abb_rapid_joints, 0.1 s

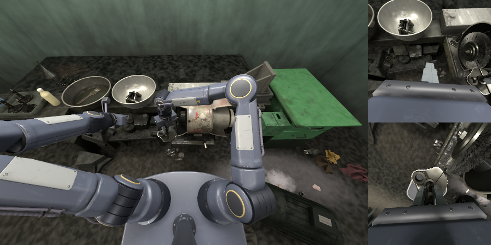R joints -13 63 40 86 132 -68 38, 409 102 231, -12 5 -99, 55 -83 -10, 24. L joints 64 11 41 127 33 4 104, 452 326 296, 66 -12 -74, -18 -98 1, 0. Torso joints 412. Base. Head 0 56. Camera 44 2 849, 56 0 -83, 0 -100 0
T_ROB_R: MoveAbsJ [-13.5,62.9,39.7,85.7,132.1,-68.1,37.6], vmax, fine, tool0;
T_ROB_R: g_MoveTo 24.0;
T_ROB_L: MoveAbsJ [63.7,11.1,41.1,126.7,33.2,4.0,104.1], vmax, fine, tool0;
T_ROB_L: g_MoveTo 0.0;
Set_torso [412.0];
Set_base [0.0,0.0,0.0];
Set_head [0.0,55.9];

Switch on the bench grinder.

T_ROB_R: MoveAbsJ [-15.1,62.6,38.5,84.3,134.4,-68.4,45.5], vmax, fine, tool0;
T_ROB_R: g_MoveTo 0.0;
T_ROB_L: MoveAbsJ [63.8,11.2,41.2,126.7,33.2,3.9,104.0], vmax, fine, tool0;
Set_base [-0.1,-0.2,0.0];
